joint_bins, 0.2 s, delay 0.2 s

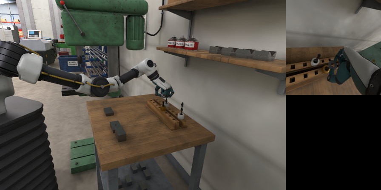R joints 56 26 47 -16 -82 68, 586 -582 135, 14 1 -99, 9 -100 0, 18, tips 17 24 107, 17 69 108, 6 45 64, -10 41 58, -21 41 52. Torso joints 388. Camera -329 -813 489, 87 35 -34, 38 -92 3

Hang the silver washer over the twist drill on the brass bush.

126 127 125 128 133 130 8 128 128 128 128 128 128 128 128 128 128 128 128 128 128 128 128
